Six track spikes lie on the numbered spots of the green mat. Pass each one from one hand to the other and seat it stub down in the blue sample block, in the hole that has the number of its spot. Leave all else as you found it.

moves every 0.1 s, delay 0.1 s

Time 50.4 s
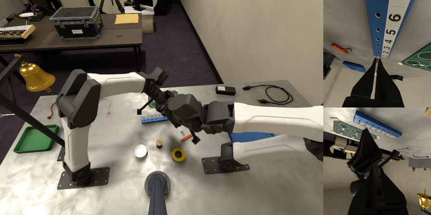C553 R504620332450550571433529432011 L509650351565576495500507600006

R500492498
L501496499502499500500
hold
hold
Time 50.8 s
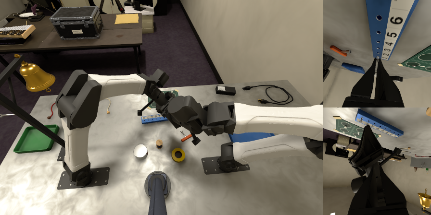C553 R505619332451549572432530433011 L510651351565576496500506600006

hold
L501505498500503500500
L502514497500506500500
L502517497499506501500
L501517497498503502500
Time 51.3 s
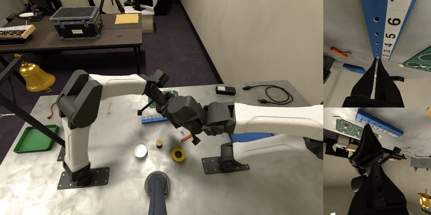C553 R505619332451549572432530433011 L510653351565576494504505600006

L501513497
L500511498
L500508498498501501500
L501505498499501500500
L501505498
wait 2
L501497499501501499500
L501489501502500498500
L501488502
L501489500502500498500
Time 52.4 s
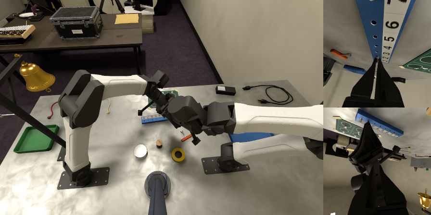C553 R505619332451549572432530433011 L510652352565576494504504600006

hold
hold
hold
hold
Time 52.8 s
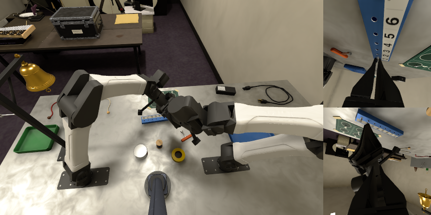C553 R505619332451549572432530433011 L510651351565576494504504600006

L500503498499498500500
L499511496496497502500
L499513497496497502500
L499514498496499503500
hold
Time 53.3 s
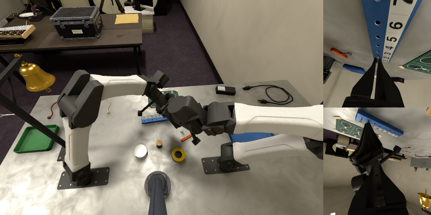C553 R505619332451549572432530433011 L510653351565576494502507600006

L499510499498500502500
L500506499
L501504499499500501500
L500503500
hold
hold
L501502500500500500510
L501501500
L501501500
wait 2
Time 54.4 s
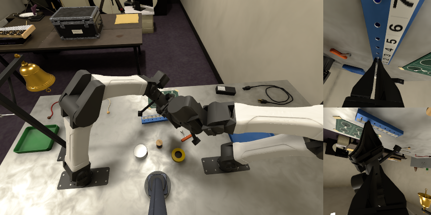C553 R505619332451549572432530433011 L510653351565576493502507600006

hold
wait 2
R501499504501502499500 L502491501502500499500
R502502508502503497500 L502482504504499497500
R503502510503504496500 L498476517506497499500
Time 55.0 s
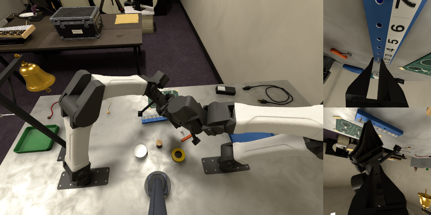C553 R505620332452550573432531434011 L510652351565576494502507600016

R503500512503505496500 L494475532507494502496
R503499512503505496500 L488479549507492506500
R503497512503505497500 L482489560507489509500
R503496512504506497500 L475503562505489513500
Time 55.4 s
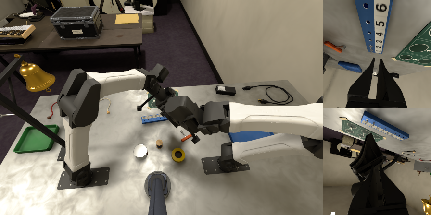C553 R506621335458550576431536438011 L508645362562578504495499600012

R502496512504506497500 L470511557503490514500
R501499512503507497500 L467513555504491514500
R500501513503507499500 L466513552505493513500
R499501512502507500500 L469515545504495512500
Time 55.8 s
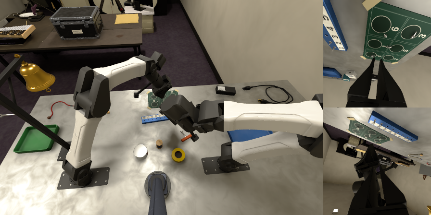C553 R508622339466550580428542444011 L498647383548586516483491598012

R498500510502506501500 L475517535502496510500
R498501509502505501500 L484519520500497508500
R497500508502505501500 L492519508498499505500
R497499507 L495517502497500503500
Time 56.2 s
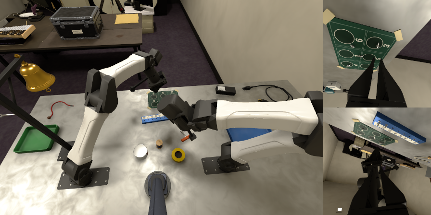C553 R508623342472549583426543449011 L491651394538590520480487597012

R498499506501503501500 L497514500
hold
L498508501
hold
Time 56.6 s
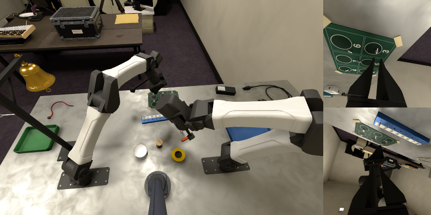C553 R508624343474549583425544450011 L490654394537591519480488597012

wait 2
L498514498497498502500
L497519496495497502500
L496520497495497502500
L498516496
L498512498
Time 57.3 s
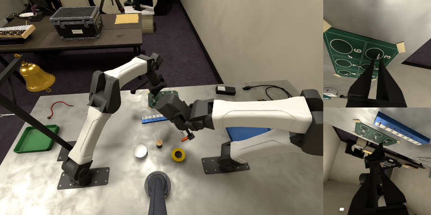C553 R508624343474549583425544450011 L490657393536592517478491597012

hold
L498509498
L499506499
L499505499499499500500
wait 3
L499504499499499500495
L500502499500500500500
L500501500
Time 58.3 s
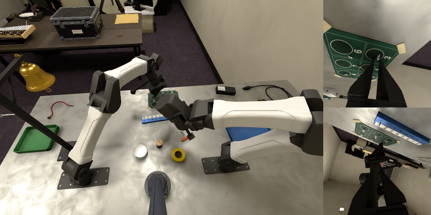C553 R508624343474549583425544450011 L490657393536592517478491597004

hold
L500501500
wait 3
R497498500501501501500 L500490500502500499500
R495499497500500500500 L501479499503498497500
R494498496 L498473493497491494500
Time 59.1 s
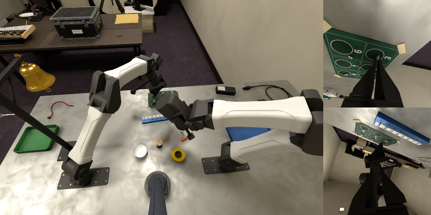C553 R507625342474549583425544450011 L491656392537591517478490597004

R493496495500501501500 L497471485489483490500
R492495496500502501500 L499473476482477487500
R490495496500502501500 L500472473477473486500
R490495496501502501500 L501473469474471487500
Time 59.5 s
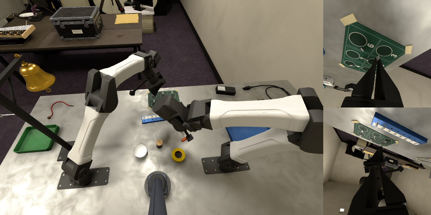C553 R505624341474550583425543451011 L490650386543590511457510590004

R490494496501502501500 L503475467472471489500
R491495496502502501500 L507477466471471491500
R490496498502502502500 L510480465469472493500
R492500500502502501500 L513482462468474495500
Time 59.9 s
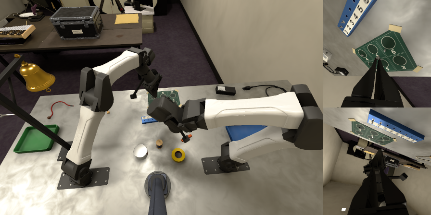C553 R502623339475548584423543453011 L493643373554584495430548554004

R494503503501502501500 L516483459467475496500
R496505506501502500500 L517484460466476499500
R499506508501501500500 L518485461466478501500
R501509509 L520485462466479503500
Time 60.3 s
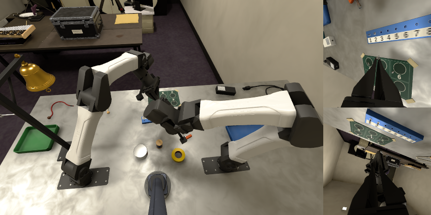C553 R501625340476548584422543454011 L498640361559578479422561511004

R503511507 L519486463466480505500
R503512505 L517487468470483505500
R503510504 L514488475476487504500
R503509503 L509487481484491503500
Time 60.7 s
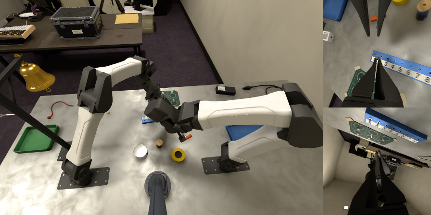C553 R501627342477547585422543455011 L504638349560571463420551468004

R502508502 L505486486490494502500
L502486490
R501506502 L501488493
hold
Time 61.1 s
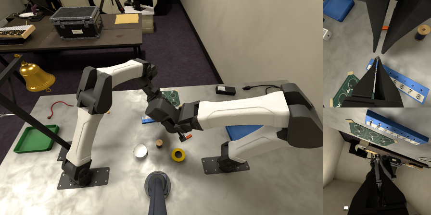C553 R502628343477547585422543455011 L505636346561568460422544457004

R501506501
hold
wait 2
R503504503498501500500 L503491496498500496500
R504503505 L504491497496500494500
